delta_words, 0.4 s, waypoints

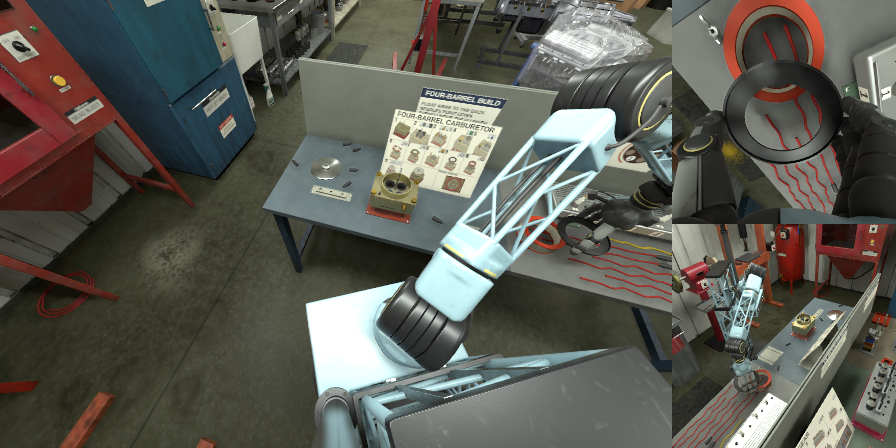R 880 683 411, 1 100 2, 71 -2 70, 152, tips 0 -92 176, 30 82 178, 0 88 179, -30 82 178. Base. Camera 1614, 0 83 55, 100 0 0

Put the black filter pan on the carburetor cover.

R left 100 up 28 away 33 ccw 1 tipleft 1 close 12t500510503i500493502m500496502r500492502 B500500500
